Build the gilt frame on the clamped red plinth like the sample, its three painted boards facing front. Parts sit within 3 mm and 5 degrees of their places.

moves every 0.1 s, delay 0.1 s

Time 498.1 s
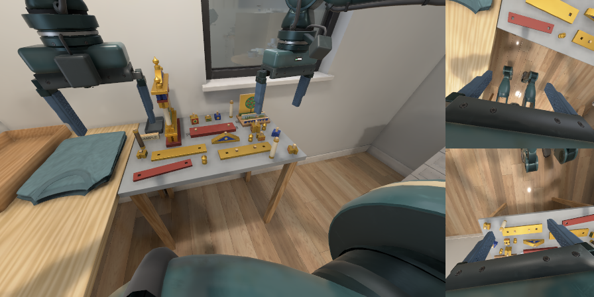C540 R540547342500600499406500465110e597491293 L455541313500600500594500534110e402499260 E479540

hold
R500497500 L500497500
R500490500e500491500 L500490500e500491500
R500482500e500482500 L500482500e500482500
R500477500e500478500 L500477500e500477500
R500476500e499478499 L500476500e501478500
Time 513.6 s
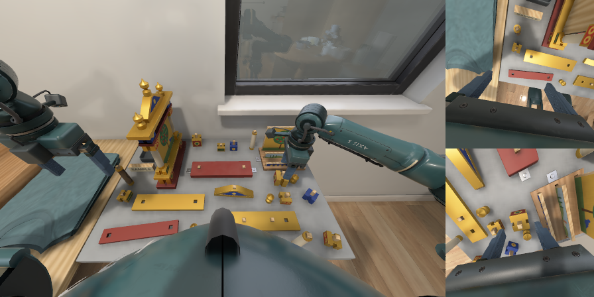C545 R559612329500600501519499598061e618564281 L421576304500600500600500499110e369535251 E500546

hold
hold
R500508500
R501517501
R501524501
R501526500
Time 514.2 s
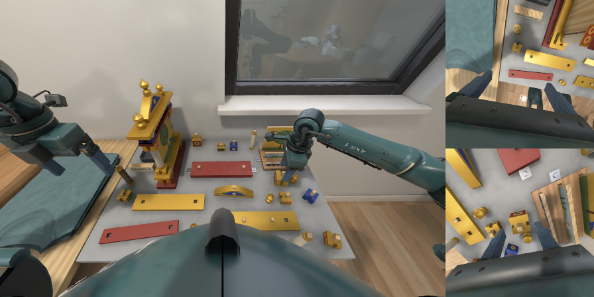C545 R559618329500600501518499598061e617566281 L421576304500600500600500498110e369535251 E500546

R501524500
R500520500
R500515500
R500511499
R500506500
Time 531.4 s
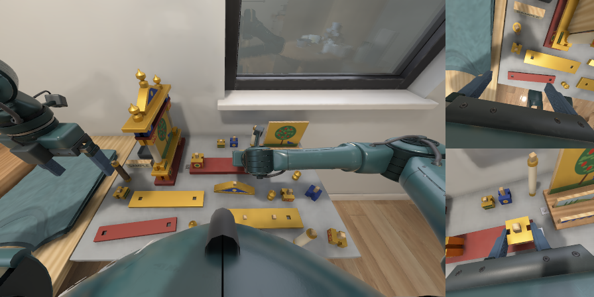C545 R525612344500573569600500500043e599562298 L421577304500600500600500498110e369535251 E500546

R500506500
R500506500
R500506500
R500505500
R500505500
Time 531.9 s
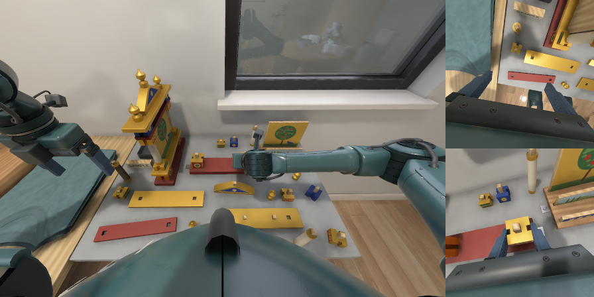C545 R525615344500573569600500500043e599564298 L421577304500600500600500499110e369535251 E500546

R500504500
hold
hold
R500501500499500500513
hold
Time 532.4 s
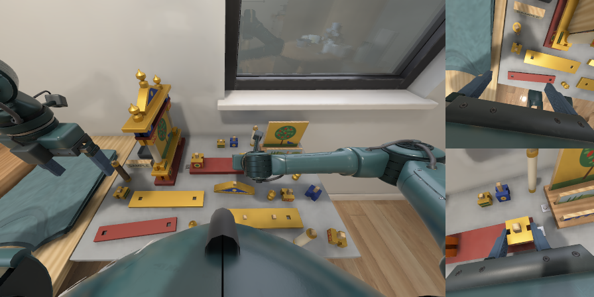C545 R525616344500573568600500500048e599564298 L421577304500600500600500498110e369535251 E500546

R500499501
hold
hold
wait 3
R500489499
R500478499
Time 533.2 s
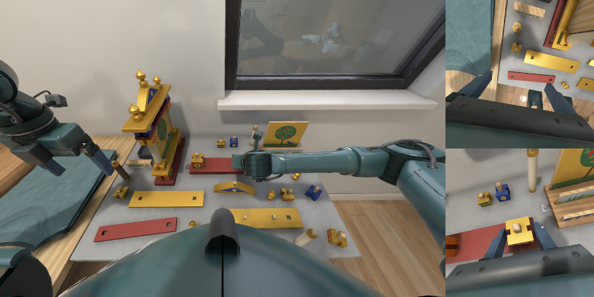C545 R525615344500573568600500500056e599563298 L421577304500600500600500499110e369535251 E500546

R500468500e500481505
R500464500500499500470
R501468501500493500500
R504476502500487500500
R511481505501483500500
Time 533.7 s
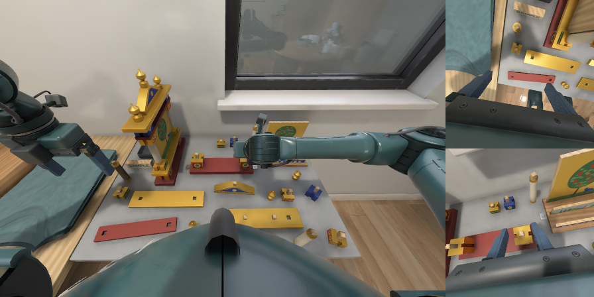C545 R525599344495573568600500507039e604554297 L421577304500600500600500498110e369535251 E500546

R517484506501482500500
R520490506500481500500
R522494507500481500500
R523497508500481500500
R524498508500481500500
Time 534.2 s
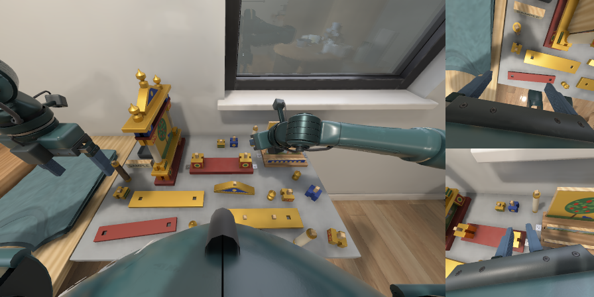C545 R535593348472573563591500541026e621548282 L421577304500600500600500498110e369535251 E500546

R523500507500481500500
R523502506500481500500
R524503506500481500500
R524503506500481500500
R524503506500480500500
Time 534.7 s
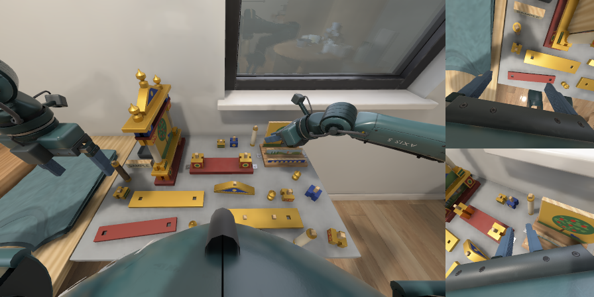C545 R548593351452573549572500570026e628545271 L421577304500600500600500499110e369535251 E500546

R524503506501480500500
R524503505501480500500
R523503505500481500500
R523503505500481500500
R524503505500480500500e494501510
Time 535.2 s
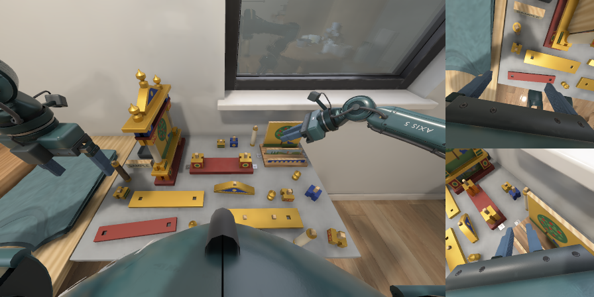C545 R562595354438572529543500590026e628548271 L421577304500600500600500499110e369535251 E500546

R524503505501480500500e491501516
R524503505501481500500e490504515
R522503504500483500500
R519502504500486500500
R514502503500489500500
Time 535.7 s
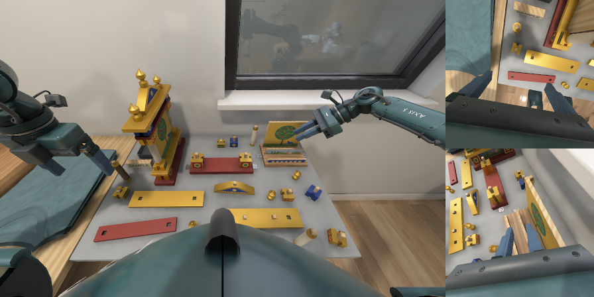C545 R574596357431572507510500600026e623549280 L421576304500600500600500498110e369535251 E500546

R510502502500492500500
hold
hold
hold
hold
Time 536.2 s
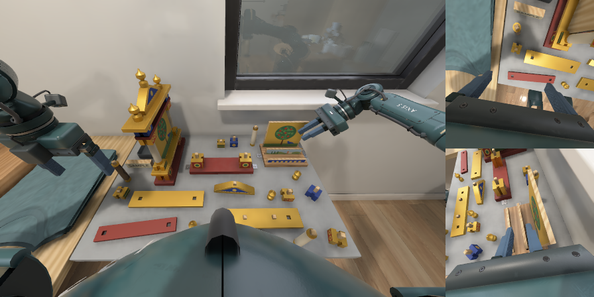C545 R578597358430572500500500600026e620550283 L421576304500600500600500498110e369535251 E500546

hold
R501509500
R501519500
R500528500500499499500
R500531501
R500529501
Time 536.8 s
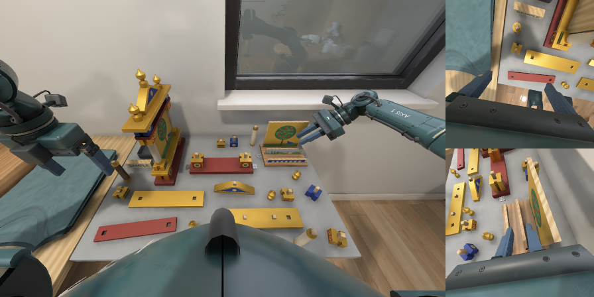C545 R578606358431572500500500600026e619554284 L421576304500600500600500498110e369535251 E500546

R501524501
R500517500
R500512500
R500506500
hold
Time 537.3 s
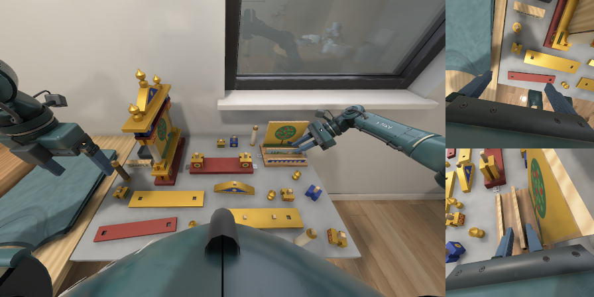C545 R578616358431572500500500600026e617558285 L421576304500600500600500498110e369535251 E500546

hold
R500500500500500500474
hold
hold
hold
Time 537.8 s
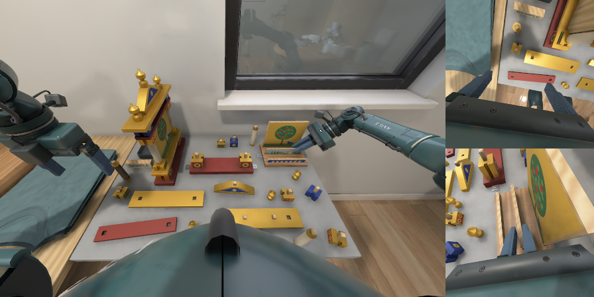C545 R578616358431572500500500600007e617558285 L421576304500600500600500499110e369535251 E500546

hold
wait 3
R500498500
R500496500
R500493500
R500492500
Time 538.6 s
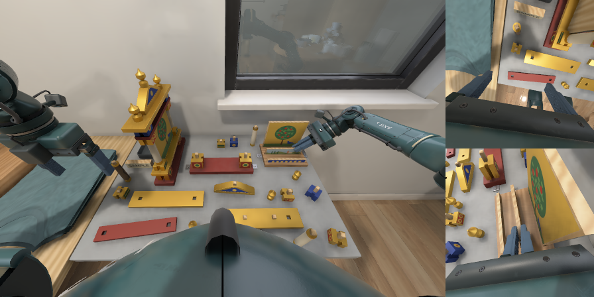C545 R578615358431572500500500600007e617557285 L421576304500600500600500499110e369535251 E500546

R500491500
R500488500
R498474498
R493461495
R484458488
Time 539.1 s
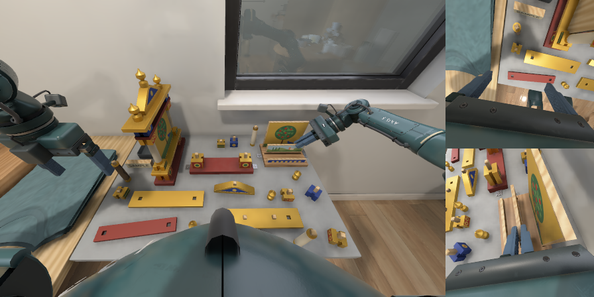C545 R577605357431572500500500600007e620552282 L421576304500600500600500499110e369535251 E500546

R476462481e514482485
R468473475
R462485471
R458494470
R456497471
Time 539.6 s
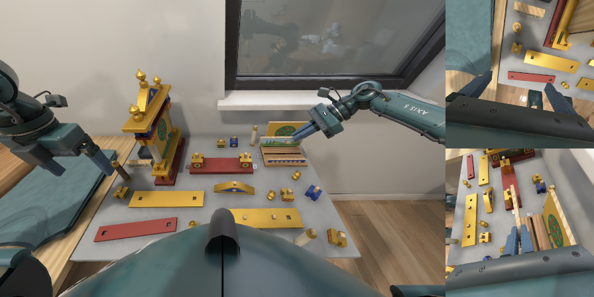C545 R561591345431573500500500600007e626547274 L421577304500600500600500498110e369535251 E500546

R454500475
R452501480
R449501487e490498516
R448500494
R448501500
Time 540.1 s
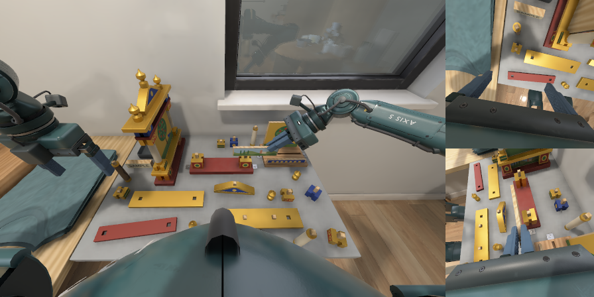C545 R535591335431572500500500600007e622547280 L421577304500600500600500499110e369535251 E500546

R450504504
R458509506
R469513505
R482515503
R492514501
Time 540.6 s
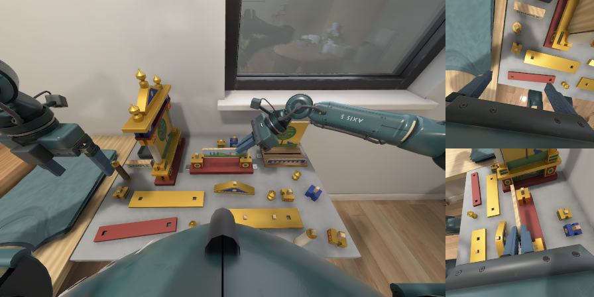C545 R513595337431572500500500600007e611550292 L421577304500600500600500498110e369535251 E500546

R497509500
R500503500
hold
hold
hold
R500500501
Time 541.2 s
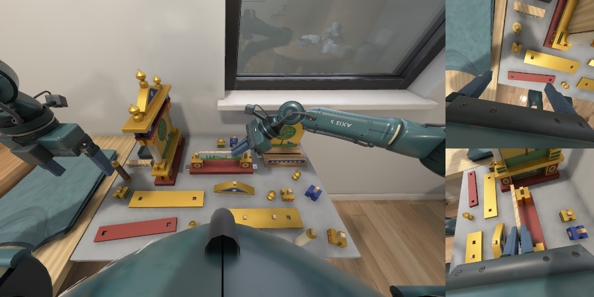C545 R512598337431572500500500600007e610551293 L421577304500600500600500498110e369535251 E500546

R500501503
R500502505500500501500
R500502505
R500501505500500502500
R500501505
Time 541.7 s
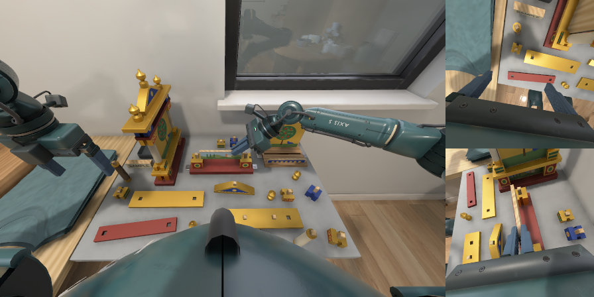C545 R512599339430571500500500600007e610552293 L421577304500600500600500499110e369535251 E500546

R500502505500500501500
R500502505500500501500
R501501505
R501501505500500501500
R500502505
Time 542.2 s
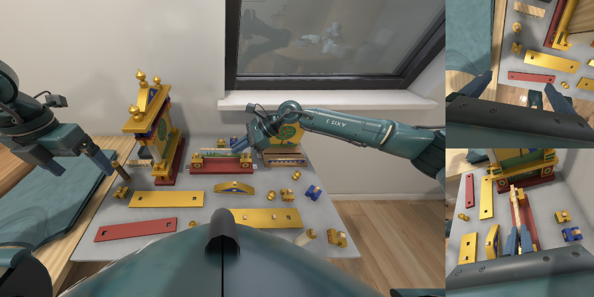C545 R512600342428570500500500600007e609553294 L421577304500600500600500499110e369535251 E500546

R500502503500500501500
R500502501
R500503500500500501500
R500504500
R500504500
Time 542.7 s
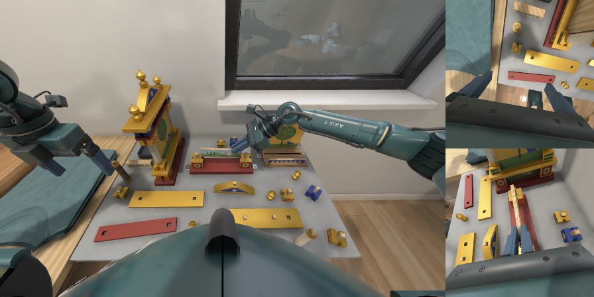C545 R512601343427569500499500600007e608555294 L421577304500600500600500498110e369535251 E500546

R501504500
R502503500
R502501500500501499500e500497501
R501501500500500498500e499495502
R499501500500500497500e497493504
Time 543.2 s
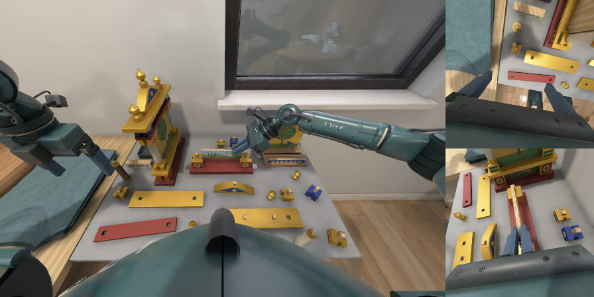C545 R513602343428570500500500600007e608554294 L421577304500600500600500498110e369535251 E500546

R499502500500500497500e496496504
R499501500500500497500
R499502500
R499502500
R499502500
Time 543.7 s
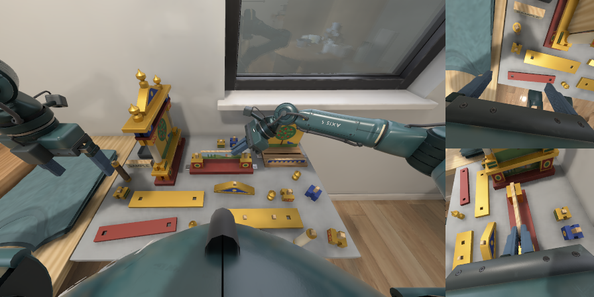C545 R512604343431573500500500600007e607553295 L421577304500600500600500498110e369535251 E500546

hold
hold
hold
R500507500
R500515500
R500517500
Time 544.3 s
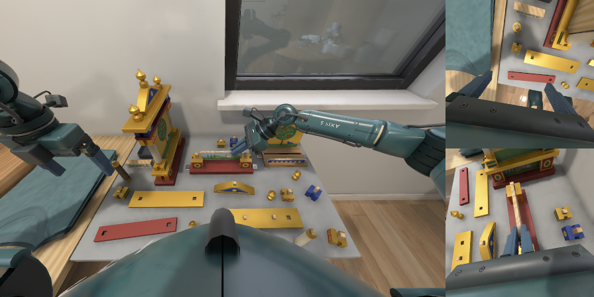C545 R512606343431573500500500600007e607555295 L421577304500600500600500498110e369535251 E500546

R501515500
R501512500
R500509500
hold
hold
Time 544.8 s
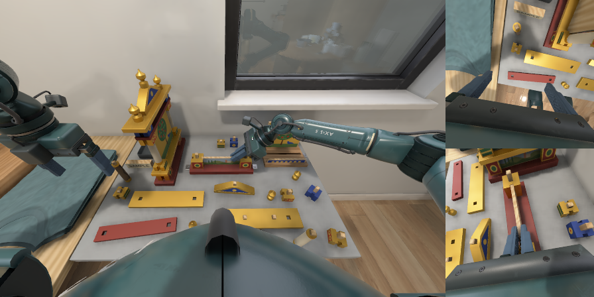C545 R512612343431572500500500600007e606557295 L421577304500600500600500499110e369535251 E500546

hold
R500501500500500500513
hold
R500499500
hold
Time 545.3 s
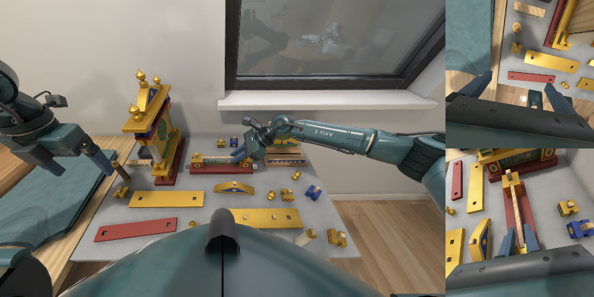C545 R512612343431572500500500600020e606558295 L421577304500600500600500499110e369535251 E500546

hold
hold
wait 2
R500491500
R499482498500500499540
R495480488500500495540
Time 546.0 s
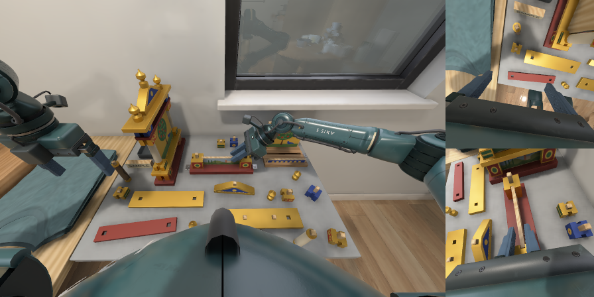C545 R512608343431573500500500600023e607555295 L421577304500600500600500499110e369535251 E500546

R490485477500500490540
R485491466500500487540
R482496458500500486533e487472512
R480500454500500485500e480473516
R480502453500500485500
